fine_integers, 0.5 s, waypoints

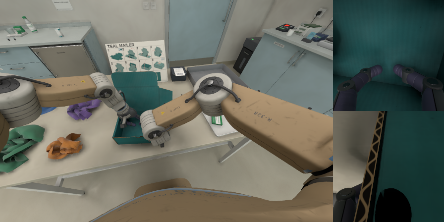R 444 -44 19, 66 -10 -74, 12 99 -3, 5, tips 0 -14 145, 0 8 144. L 469 97 21, 4 -22 -97, 8 97 -22, 17, tips 0 16 145, 0 -18 146. Base. Head -10 50. Camera 92 -12 561, 63 -11 -77, -17 -99 0
44409,-4442,1918,1343,24029,-931,540,0,-1414,14471,0,786,14408,46916,9662,2099,1142,30668,-3468,1735,0,1608,14471,0,-1787,14631,0,0,0,-1730,8744

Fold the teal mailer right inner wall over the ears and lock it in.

44572,-4673,1718,1336,24194,-869,0,0,-989,14313,0,292,14217,46916,9662,2099,1784,30492,-3612,3918,0,3631,15119,0,-1830,14637,-16,-5,-1,-1659,8741
